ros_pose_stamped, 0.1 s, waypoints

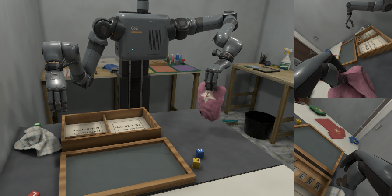R 437 -438 198, -1 1 -100, 100 0 -1, 30, tips 17 24 124, 26 70 125, 6 70 125, -15 70 121. L 459 207 239, 6 -11 -99, -40 91 -12, 0, tips 15 -37 124, 24 -52 125, 6 -54 125, -13 -48 121. Base. Camera 1278 -391 541, -88 31 -36, 32 95 4
right_pose: {position: {x: 0.4366, y: -0.4380, z: 0.1983}, orientation: {x: -0.706, y: -0.709, z: 0.001, w: 0.004}}
right_gripper: {position: 0.0302}
right_thumb: {thumb_x: 0.0170, thumb_y: 0.0236, thumb_z: 0.1237}
right_index: {index_x: 0.0256, index_y: 0.0704, index_z: 0.1249}
right_middle: {middle_x: 0.0056, middle_y: 0.0703, middle_z: 0.1249}
right_ring: {ring_x: -0.0147, ring_y: 0.0701, ring_z: 0.1209}
left_pose: {position: {x: 0.4589, y: 0.2066, z: 0.2391}, orientation: {x: -0.204, y: 0.977, z: -0.060, w: 0.018}}
left_gripper: {position: 0.0000}
left_thumb: {thumb_x: 0.0146, thumb_y: -0.0369, thumb_z: 0.1237}
left_index: {index_x: 0.0239, index_y: -0.0522, index_z: 0.1251}
left_middle: {middle_x: 0.0056, middle_y: -0.0538, middle_z: 0.1255}
left_ring: {ring_x: -0.0127, ring_y: -0.0482, ring_z: 0.1207}
base: {forward: 0.0000, left: 0.0000, turn_left: 0.000}

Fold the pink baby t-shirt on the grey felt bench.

right_pose: {position: {x: 0.4365, y: -0.4374, z: 0.1987}, orientation: {x: -0.704, y: -0.710, z: 0.001, w: 0.003}}
right_thumb: {thumb_x: 0.0169, thumb_y: 0.0233, thumb_z: 0.1240}
right_index: {index_x: 0.0257, index_y: 0.0706, index_z: 0.1246}
right_middle: {middle_x: 0.0056, middle_y: 0.0700, middle_z: 0.1248}
right_ring: {ring_x: -0.0143, ring_y: 0.0702, ring_z: 0.1208}
left_pose: {position: {x: 0.4612, y: 0.1802, z: 0.2472}, orientation: {x: -0.255, y: 0.964, z: -0.071, w: 0.019}}
left_thumb: {thumb_x: 0.0203, thumb_y: -0.0664, thumb_z: 0.1107}
left_index: {index_x: 0.0229, index_y: -0.0351, index_z: 0.1172}
left_middle: {middle_x: 0.0056, middle_y: -0.0437, middle_z: 0.1204}
left_ring: {ring_x: -0.0122, ring_y: -0.0487, ring_z: 0.1205}
base: {forward: -0.0001, left: 0.0000, turn_left: 0.000}
